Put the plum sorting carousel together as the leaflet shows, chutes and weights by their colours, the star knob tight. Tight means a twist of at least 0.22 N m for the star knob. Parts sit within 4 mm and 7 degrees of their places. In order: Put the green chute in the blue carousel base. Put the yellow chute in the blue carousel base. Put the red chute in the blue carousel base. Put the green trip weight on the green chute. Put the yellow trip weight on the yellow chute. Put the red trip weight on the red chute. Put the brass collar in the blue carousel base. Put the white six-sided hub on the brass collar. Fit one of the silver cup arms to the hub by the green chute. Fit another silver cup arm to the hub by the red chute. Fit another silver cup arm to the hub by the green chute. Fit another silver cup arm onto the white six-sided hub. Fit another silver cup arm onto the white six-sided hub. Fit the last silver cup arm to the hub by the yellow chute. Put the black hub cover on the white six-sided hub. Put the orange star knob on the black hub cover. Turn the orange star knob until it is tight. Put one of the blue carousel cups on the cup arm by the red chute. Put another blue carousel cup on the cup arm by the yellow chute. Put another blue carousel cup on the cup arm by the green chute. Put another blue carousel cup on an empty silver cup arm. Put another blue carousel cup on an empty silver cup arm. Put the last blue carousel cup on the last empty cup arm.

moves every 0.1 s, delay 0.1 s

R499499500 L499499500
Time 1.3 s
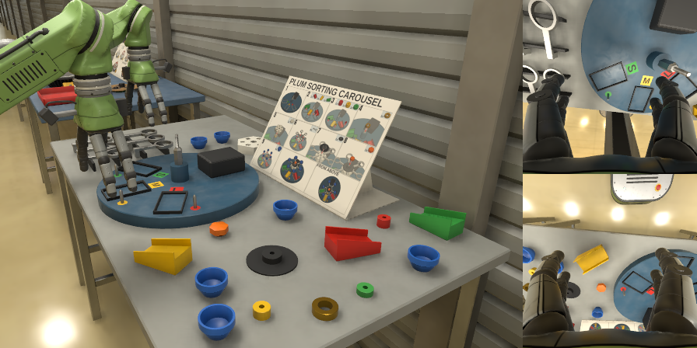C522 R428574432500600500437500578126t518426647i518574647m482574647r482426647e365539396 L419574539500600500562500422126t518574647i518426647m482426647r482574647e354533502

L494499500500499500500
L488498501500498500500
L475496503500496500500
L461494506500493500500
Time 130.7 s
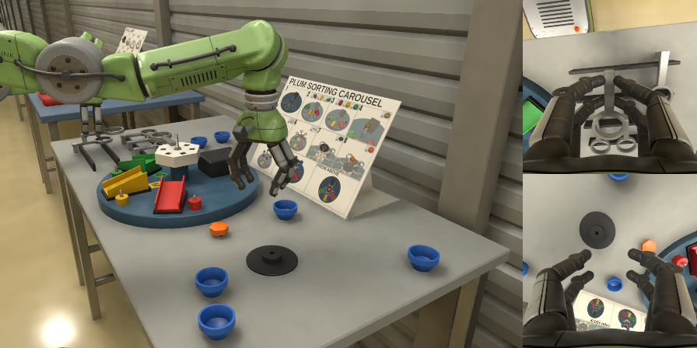C522 R499582441500600500410500543051t519467647i518534647m482534646r482466647e423526425 L370594568491599496464500593009t518512646i518486646m482487646r482512646e330544509

L545476460500523499500
L543476458499523498500
L542478456499523498500
L541481455499524499500
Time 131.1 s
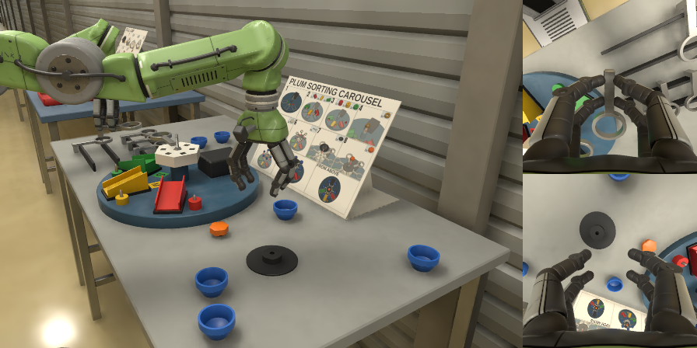C522 R499582441500600500410500543051t519467647i518534647m482534646r482466647e423526425 L389584552491600500496500600009t518512646i518486646m482487646r482512646e334540507

L543484454499524499500
L544486455499524499500
L545487456500524499500
L546487457500525499500
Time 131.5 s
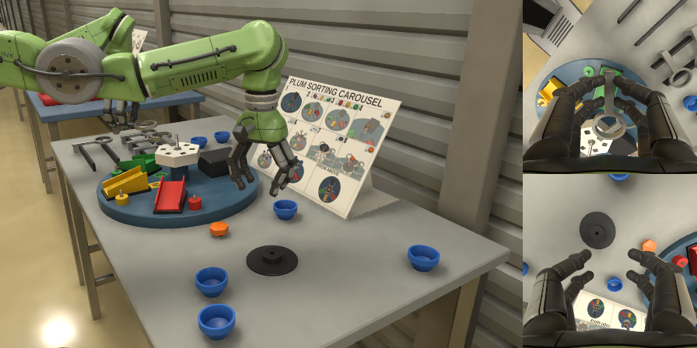C522 R499582441500600500410500543051t519467647i518534647m482534646r482466647e423526425 L407578533491600503530500595009t518512646i518486646m482487646r482512646e344535505

L548490458500525500500
L549494460500525500500
L551497462500525500500
L552500465500525500500
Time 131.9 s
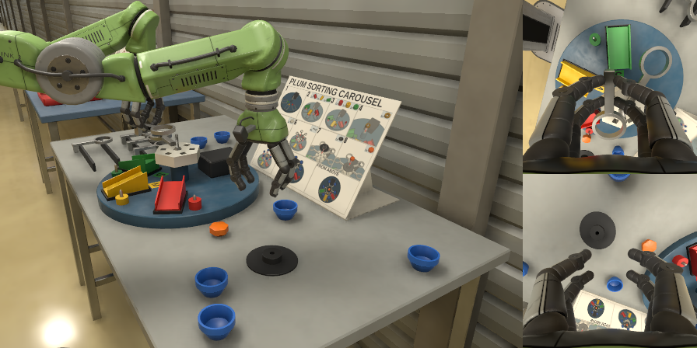C522 R499582441500600500410500543051t519467647i518534647m482534646r482466647e423526425 L427575516492599507562500579009t518512646i518486646m482487646r482512646e360530502

Re501500500 L550506471500523500500e542479490
L547511477500520499500e538479491
L535511485499515498500
L521509492499510498500
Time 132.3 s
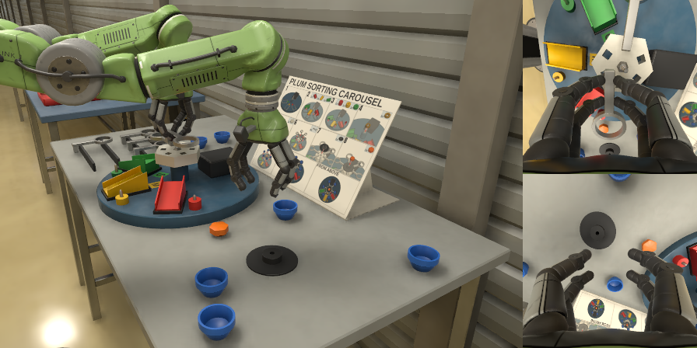C522 R500582440500600500410500543051t519467647i518534647m482534646r482466647e423526425 L448578505492599510583501556009t518512646i518486646m482487646r482512646e376523498

L509503498
hold
L499499501
hold
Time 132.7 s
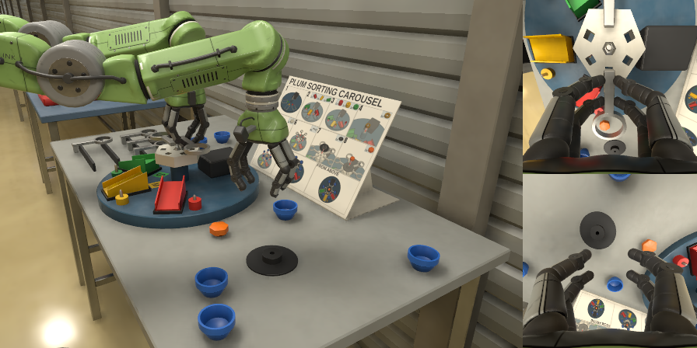C522 R499582441500600500410500543051t519467647i518534647m482534646r482466647e423526425 L452580504494599510586500551009t518512646i518486646m482487646r482512646e378523498

hold
hold
hold
hold
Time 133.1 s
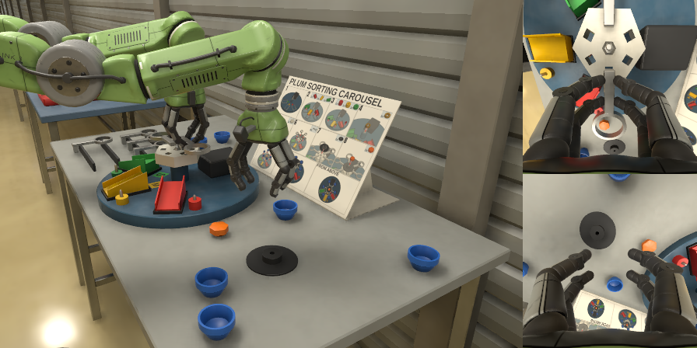C522 R499582440500600500410500543051t519467647i518534647m482534646r482466647e423526425 L452580504494599509586500551009t518512646i518486646m482487646r482512646e378523498

hold
hold
hold
L498499501
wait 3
L497501500
L496505500
